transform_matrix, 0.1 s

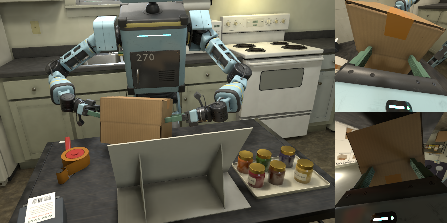R 394 -235 899, 37 91 -21, -90 29 -31, 100. L 477 48 900, -24 -95 -20, -90 29 -31, 100. Base. Camera 1488 -23 1362, -92 5 -39, 7 100 -3
right matrix: 0.222 -0.904 0.366 0.394 -0.304 0.293 0.907 -0.235 -0.926 -0.313 -0.210 0.899; gripper: 0.100
left matrix: -0.352 -0.905 -0.238 0.477 -0.108 0.292 -0.950 0.048 0.930 -0.309 -0.200 0.900; gripper: 0.100
base: 0.000 0.000 0.000

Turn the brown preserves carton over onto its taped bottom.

right matrix: 0.397 -0.831 0.389 0.390 -0.352 0.253 0.901 -0.229 -0.848 -0.495 -0.192 0.909
left matrix: -0.523 -0.828 -0.203 0.474 -0.044 0.263 -0.964 0.042 0.851 -0.496 -0.174 0.911
